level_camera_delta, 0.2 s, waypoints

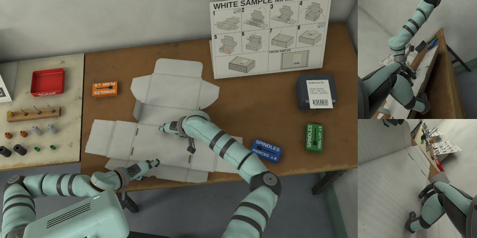R -124 1189 508, 2 99 14, -95 -2 31, 26, tips 13 13 90, 13 66 91, 5 37 62. L -196 1148 356, 31 92 23, -75 38 -55, 26, tips 14 -13 90, 13 -65 91, 5 -36 62. Base. Camera 1189, -8 90 43, 100 9 0

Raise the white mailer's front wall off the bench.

R501511499500500500497t505502502i501497501m500500499 L499478529497513504499t499500500i500500500m500500499 B500500500
